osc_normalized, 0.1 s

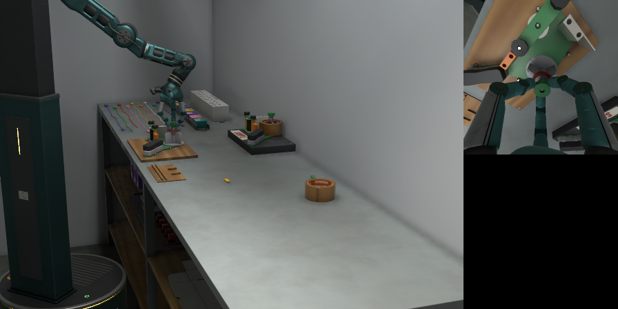R 261 -401 904, 0 0 -100, 84 -54 0, 26, tips 0 -20 152, 20 11 152, -19 11 153. Base. Camera -2024 -1818 1526, 86 43 -27, 45 -89 0

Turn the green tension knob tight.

[0.000, 0.000, 0.000, 0.000, 0.000, 0.000, 0.62, 0.000, 0.000, 0.000, 0.000, 0.000, 0.000, 0.000, 0.000, 0.000, 0.000, 0.000, 0.000]
